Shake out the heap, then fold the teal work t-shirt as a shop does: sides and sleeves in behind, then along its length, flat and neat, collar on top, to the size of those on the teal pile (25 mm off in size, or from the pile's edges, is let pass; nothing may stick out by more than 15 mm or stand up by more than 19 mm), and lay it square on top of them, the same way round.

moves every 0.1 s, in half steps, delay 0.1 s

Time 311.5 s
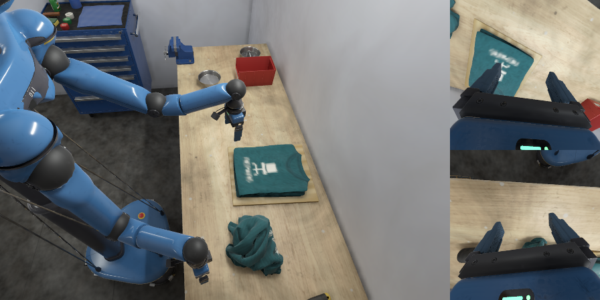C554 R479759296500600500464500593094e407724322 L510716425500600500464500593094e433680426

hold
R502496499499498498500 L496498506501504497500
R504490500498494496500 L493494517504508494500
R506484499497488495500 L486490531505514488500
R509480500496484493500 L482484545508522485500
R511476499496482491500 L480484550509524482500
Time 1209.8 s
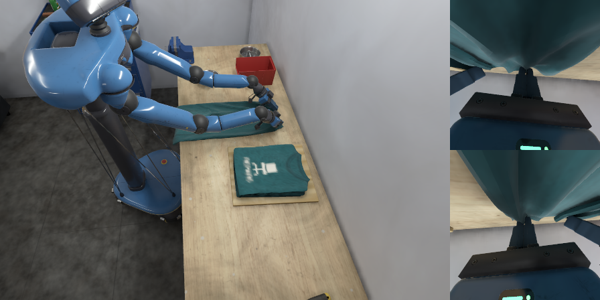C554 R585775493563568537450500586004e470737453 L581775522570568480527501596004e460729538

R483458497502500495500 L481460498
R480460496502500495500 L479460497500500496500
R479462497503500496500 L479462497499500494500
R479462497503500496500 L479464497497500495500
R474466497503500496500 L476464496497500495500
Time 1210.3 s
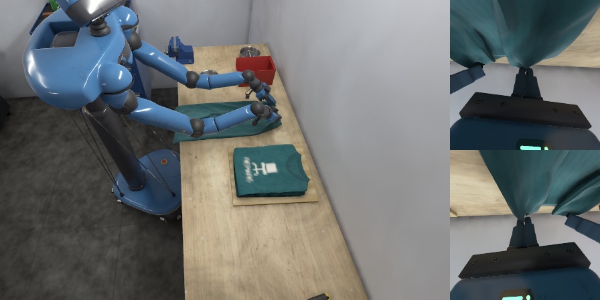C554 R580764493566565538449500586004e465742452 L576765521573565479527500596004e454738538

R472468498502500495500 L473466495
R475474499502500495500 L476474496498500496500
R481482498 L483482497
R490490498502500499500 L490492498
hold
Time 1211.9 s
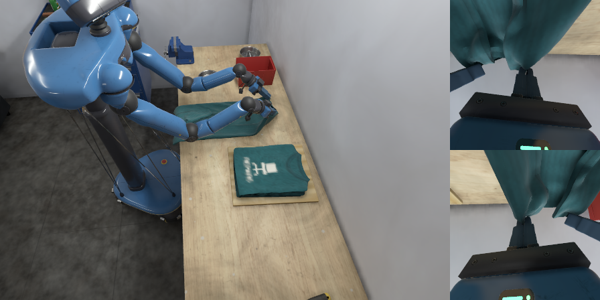C554 R569751491569560540450500587004e458750450 L565751520577560479527500596004e447747537

R469456495501502497500 L465458497500500496500
R467458496503502496500 L467456496500500496500
R464458495503500496500 L465458497498498496500
R464458495503500496500 L465458497498498496500
R466458494501502497500 L465458497500500496500
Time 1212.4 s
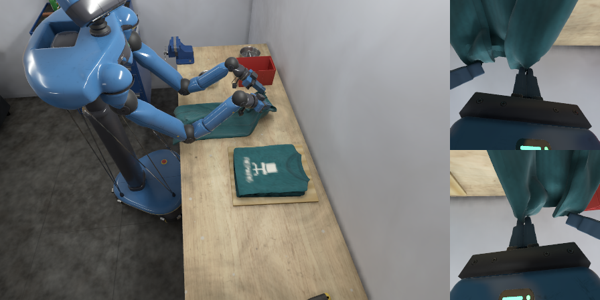C554 R559739490571557540451500587004e455753450 L556739519580557479525500597004e443751537

R464460495501502497500 L462460496500500496500
R462460496501502497500 L462460496
R462460496501500497500 L462460496499498498500
R462460496501500497500 L462460496498498496500
R460462495503502496500 L460462495
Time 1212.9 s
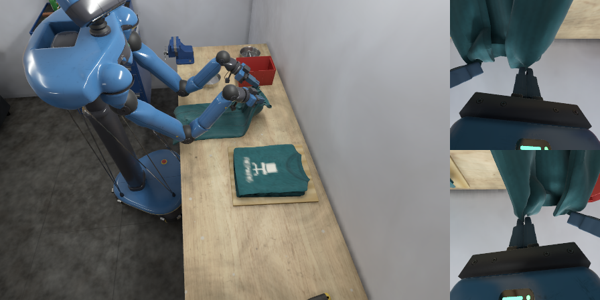C554 R549728489574555540452500588004e453754451 L545728518582554480524500597004e441753536

R460464495503502496500 L458464496500500496500
R460464495 L459466498500498496500
R458466496501502497500 L458468496499498498500
R458468496 L458468496499498498500
R465474497501502497500 L465474497
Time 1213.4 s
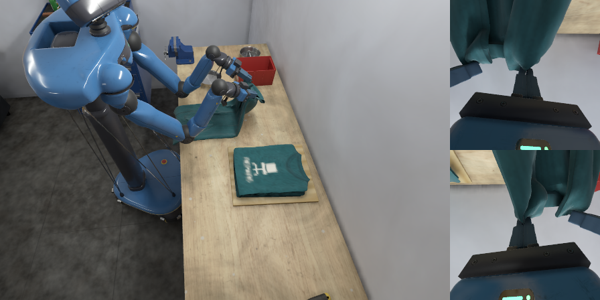C554 R538718487576552540453500589004e452755452 L534718517584551481523499597004e439754534

R475480499 L475482499499500498500
R487492500 L488490499499500498500
hold
L500500500
hold
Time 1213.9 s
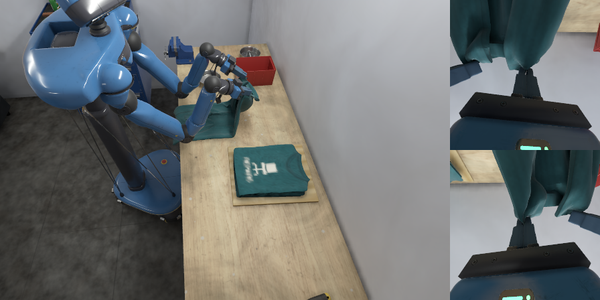C554 R532714487577550539454500589004e452755452 L528714517585550481522500598004e439754533

hold
hold
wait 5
R500498500 L500498500
R503498501 B499500500
R504498500 L503498501 B498500500
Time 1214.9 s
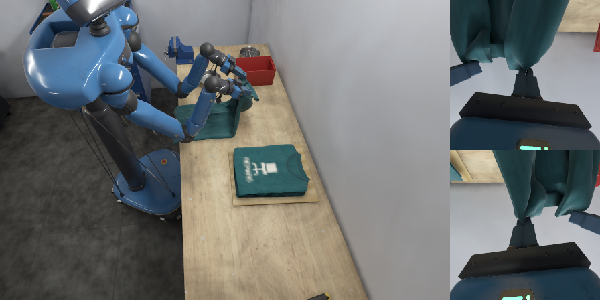C554 R532714487577550540454500589004e452755452 L528714517585550481522500598004e439754534

R504498500 L505498502 B497500500
R507498501 L507498501 B496500500
R510498502 L509500500 B495500500
R510498502 L512500501 B494500500
R512500501 L514498502 B493500500
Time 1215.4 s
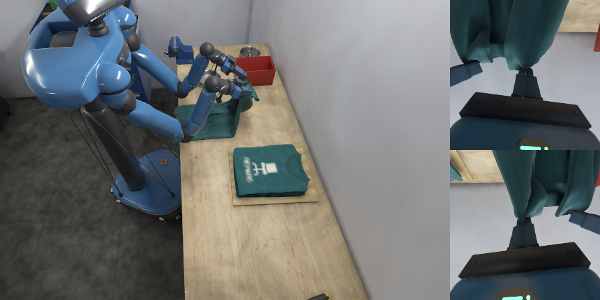C554 R533714487577551540454500589004e451754452 L528714517585550481522500598004e438753533

R514500502 L515498504 B492500500
R517500503 L517498503 B491500500
R519498502 L519498502 B490500500
R521498503 L521500501 B489500500
R521498503 L521498503 B488500500
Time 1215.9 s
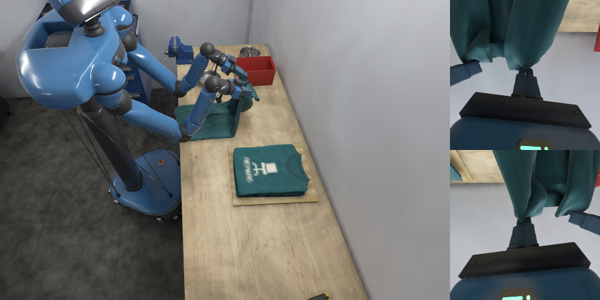C554 R533714487577551539454500589004e448752452 L529714517585550481522500598004e435751533

R524498504 L522498505 B487500500
R526498503 L524498504 B487500500
R526498503 L526498503 B487500500
R529500504 L529500504 B486501500
R529500504 L529500506 B485501499
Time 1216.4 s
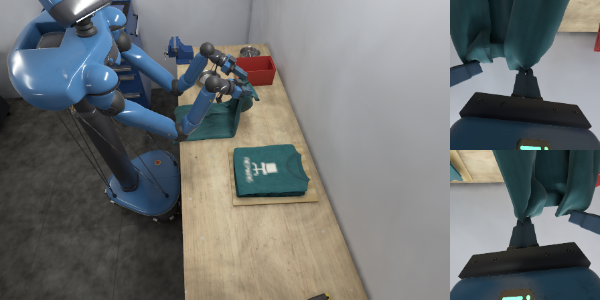C554 R533714487577551540454500589004e445750451 L529714517585550481522500598004e432749533

R529498504 L529498506 B485500499
R529496504501500497500 L529498504 B484500500
R530500503 L530498503 B484500500
R531500505 L531498505 B483500500
R534498506 L534498506 B483500500
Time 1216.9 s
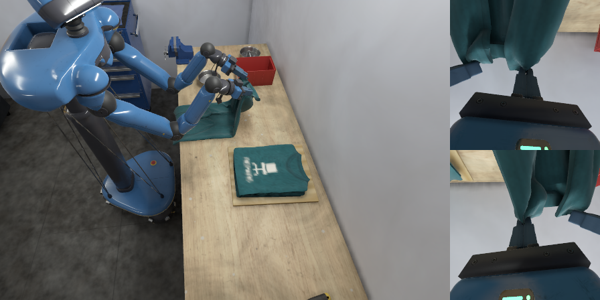C554 R533714487577550540454500589004e439747450 L529714517585550481522500597004e427745533

R533498504 L534498506 B483500500
R531498505 L531500505 B484500500
R533500504 L533500504 B483500500
R533500504 L533500504 B483500500
R533498504 L531496505 B483500500
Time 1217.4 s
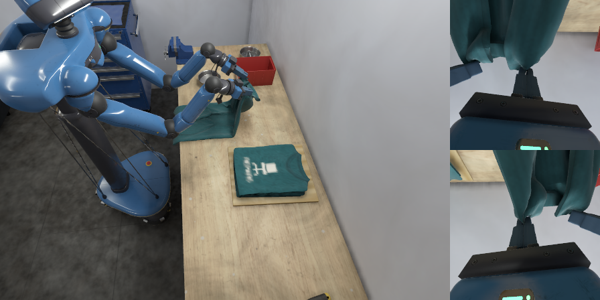C554 R533714487577550540454500589004e434742449 L529714516585550481522500597004e422740532

R531498505 L531498505 B484500500
R531498505 L531498505 B484500500
R530500503 L531500505 B484500500
R530498503 L531500505 B484501500
R529498504 L529498504 B484501500
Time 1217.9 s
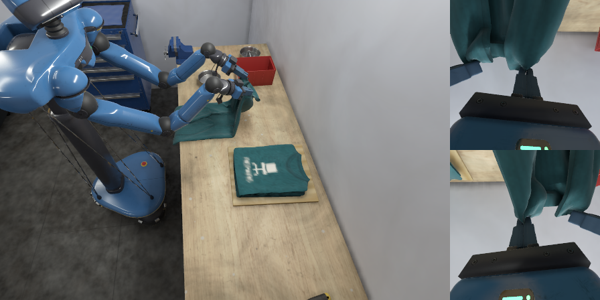C554 R534714487577550540454500589004e429737448 L530714516585550481522500597003e417734531

R529498504 L527496505 B485500499
R527498505 L527498505 B486500499
R528498502 L528498502 B487500500
R526500503 L526500503 B487500500
R523500502 L522500505 B488500500
